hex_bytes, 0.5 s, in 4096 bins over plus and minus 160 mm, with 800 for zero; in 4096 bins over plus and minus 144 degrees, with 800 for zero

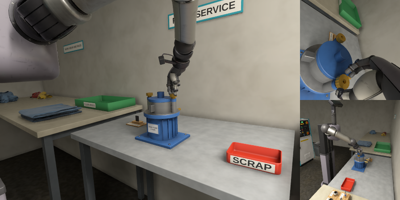R 90 85 712, 0 100 0, -20 0 98, 34, tips 13 17 104, 20 63 105, 5 64 105, -9 34 55. Base. Camera 292, -1 15 99, 100 5 0

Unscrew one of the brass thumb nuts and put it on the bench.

8098038287FF8007FC8F67F57D880E8008048028008088018007FE80E800800800
